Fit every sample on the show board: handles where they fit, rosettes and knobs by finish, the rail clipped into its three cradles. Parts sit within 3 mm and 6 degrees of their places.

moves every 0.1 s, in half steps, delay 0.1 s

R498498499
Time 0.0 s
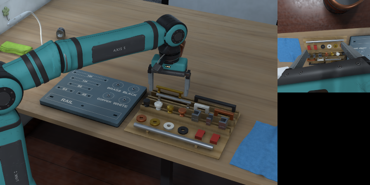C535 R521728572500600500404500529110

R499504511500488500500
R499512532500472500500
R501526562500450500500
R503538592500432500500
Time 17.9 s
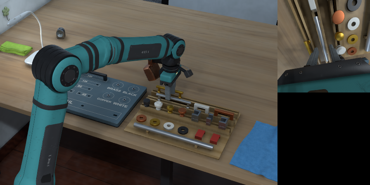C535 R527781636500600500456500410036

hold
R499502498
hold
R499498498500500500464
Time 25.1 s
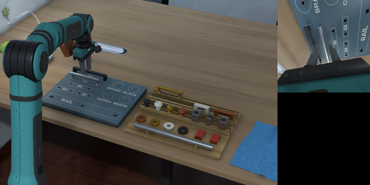C535 R442775680500600500456500410036

R631492453
R634496452
R634498452
R634498452
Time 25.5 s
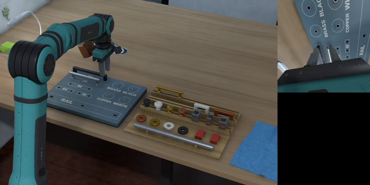C535 R464774673499600500456500410036

R632498451
R632498451
R633496453
R633498453
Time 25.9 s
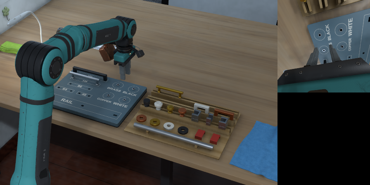C535 R486774665499600500456500410036

R633498453
R628498453
R623496455
R611496459
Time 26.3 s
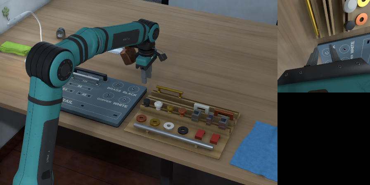C535 R508774657499600500456500410036

R598498463
R582498471
R566502476
R549504482
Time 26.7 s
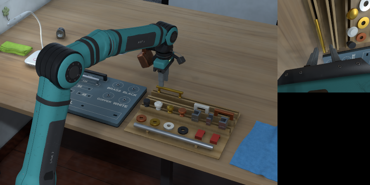C535 R524774652499600500456500410036

R530506488
R513508494
hold
hold
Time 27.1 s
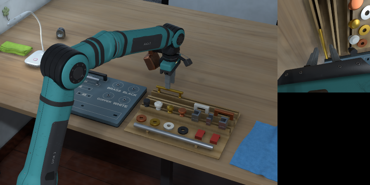C535 R528776651500600500456500410036

R499498498
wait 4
R496496500
hold
hold
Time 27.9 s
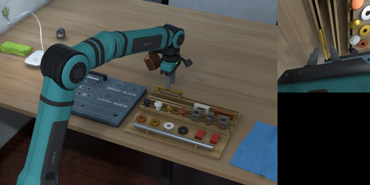C535 R528776651500600500456500410036

hold
hold
R496516497
R496532497
R499540498
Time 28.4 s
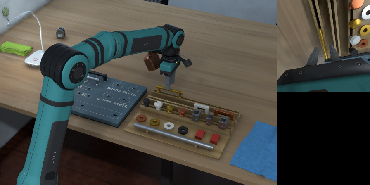C535 R527779651500600500456500410036

R499534498
R499520498
R497510499
hold
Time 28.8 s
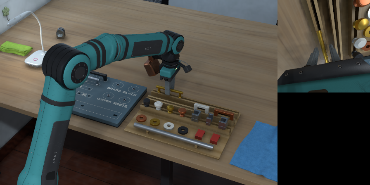C535 R528783651500600500456500410036

hold
R497496499500500500464
hold
hold
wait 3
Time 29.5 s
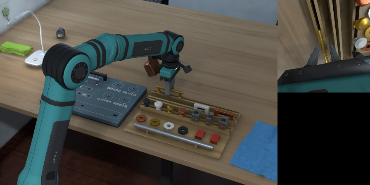C535 R527783651500600500456500410015

hold
hold
R499486498
R499464498
R491432500
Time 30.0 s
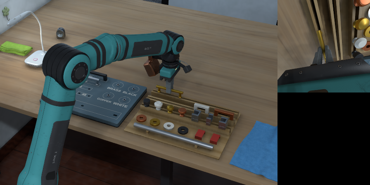C535 R528782651500600500456500410011

R479402503
R451398509
R415418517
R383450524
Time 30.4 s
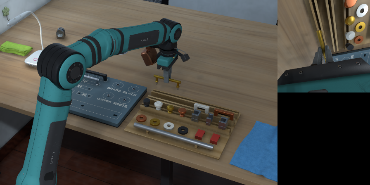C535 R521767652500600500456500410011

R367476530
R361490531
R359496530
R358496528
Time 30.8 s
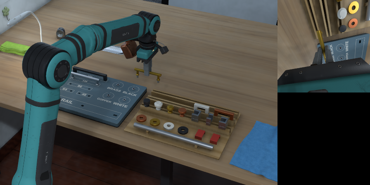C535 R496764658500600499456500410011

R359496530
R359496530
R359498530
R359498530
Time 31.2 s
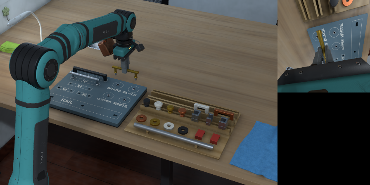C535 R475764662500600499456500410011

R359498530
R358498532
R358500532
R363504530
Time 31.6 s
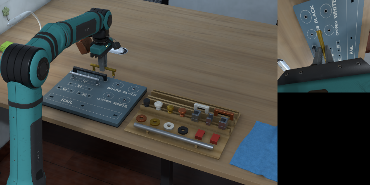C535 R449764668500600499456500410011

R371512528
R391528523
R419546516
R449560510
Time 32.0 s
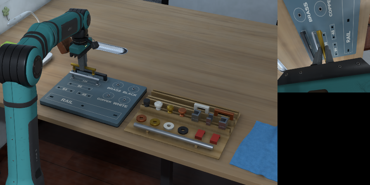C535 R433768672500600499456500410011

R476560505
R491552500
R497538499
R499522498
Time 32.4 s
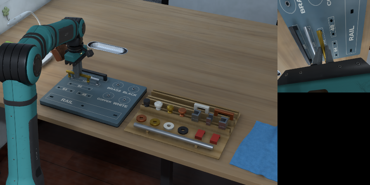C535 R429778673500600500456500410011

hold
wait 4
R501498497
R504498498
hold
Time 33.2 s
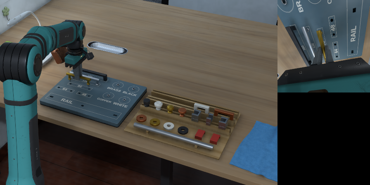C535 R429780673500600500456500410011

hold
hold
R499504498
R499510498
R499516498
